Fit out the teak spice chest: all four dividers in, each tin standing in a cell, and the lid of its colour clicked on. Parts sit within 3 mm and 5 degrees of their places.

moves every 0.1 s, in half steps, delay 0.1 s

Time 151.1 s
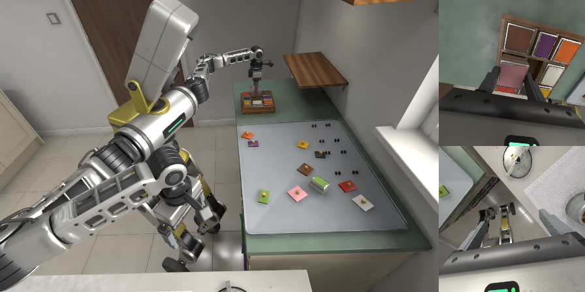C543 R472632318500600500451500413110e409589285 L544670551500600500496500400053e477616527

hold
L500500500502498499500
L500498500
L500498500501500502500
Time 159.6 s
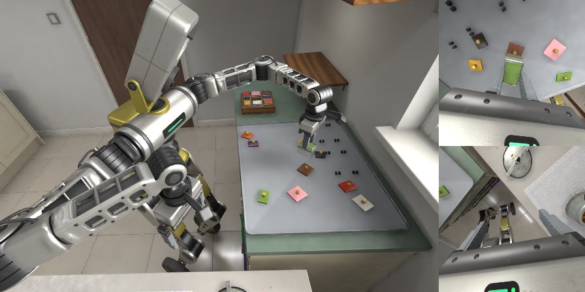C543 R472632318500600500451500413110e409589285 L576656414500600500433500426032e541603477

L464500639501478502500
L466500638500476500500
L467500640500476500500
L465500641501478502500
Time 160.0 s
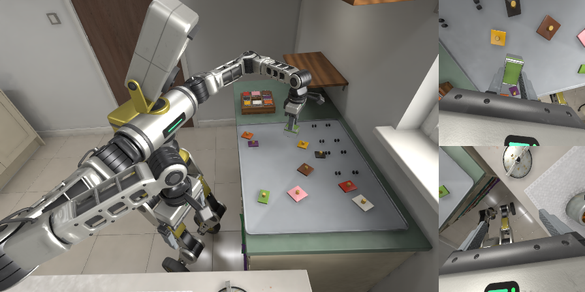C543 R472632318500600500451500413110e409589285 L570656439500600500444500417032e526606502

L464500639501478502500
L466500638501478502500
L464500639503478501500e404532550
L464500639503478501500e406534540
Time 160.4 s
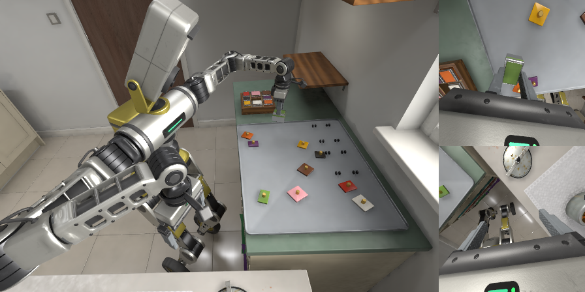C543 R472632318500600500451500413110e409589285 L561656473500600499461499408032e506612518

L466500638500478500500e412534529
L466500638500478500500e418518522
L465502636501478502500e427488518
L466500634503480501500e438480513
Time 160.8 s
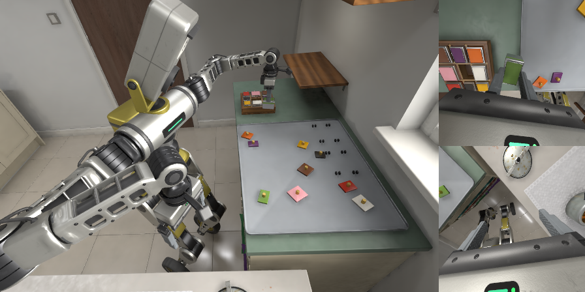C543 R472632318500600500451500413110e409588285 L554656499500600499474499403032e487618525

L474498608502484499500
L481500585502486499500e473490503
L484510575502488499500e479484503
L482522572500488500500e477486502
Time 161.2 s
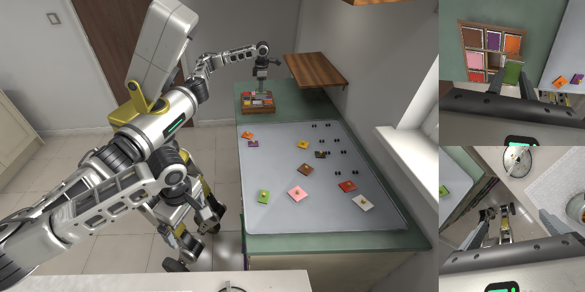C543 R472632318500600500451500413110e409589285 L547656526500600500489500401032e476615527

L485538555500490500500e485500500
L492548532
L498534514
L498512505
